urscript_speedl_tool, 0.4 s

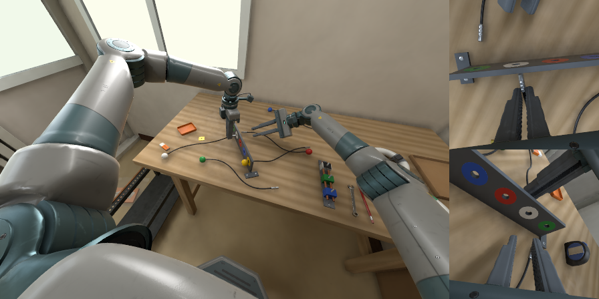R 155 494 593, -81 54 23, -19 -61 77, 25. L 23 498 569, 0 100 -1, 28 -1 -96, 8. Camera 556, 0 73 69, 100 0 0

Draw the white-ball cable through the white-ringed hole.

speedl(in_tool([0.016, 0.010, 0.041, -0.03, 0.07, -0.04]), a=5) # right
rq_move(206) # right
speedl(in_tool([-0.001, -0.004, 0.001, 0.00, 0.00, 0.03]), a=5) # left
rq_move(255) # left
